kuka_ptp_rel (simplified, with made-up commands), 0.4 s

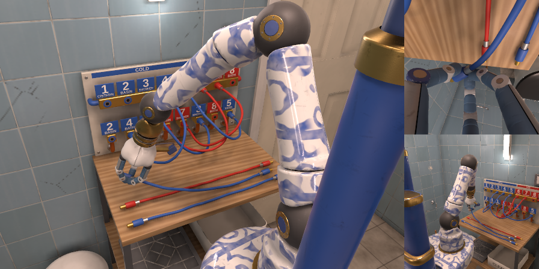R joints 16 26 42 119 -20 25 -107, 489 190 90, 24 25 -94, -80 60 -4, 7, tips 0 -26 145, 2 1 145, -7 0 147. Torso joints 462. Base. Camera -172 389 675, 70 -46 -54, -52 -85 4

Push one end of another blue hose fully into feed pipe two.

PTP_REL {A1 -14.18, A2 2.35, A3 -14.58, A4 -11.59, A5 -1.67, A6 4.78, A7 25.20}
GRIP(27.4)
SET_thumb({thumb_x 0.0, thumb_y -6.7, thumb_z 5.9})
SET_index({index_x 6.7, index_y 3.9, index_z 10.8})
SET_middle({middle_x -7.0, middle_y 3.8, middle_z 11.9})
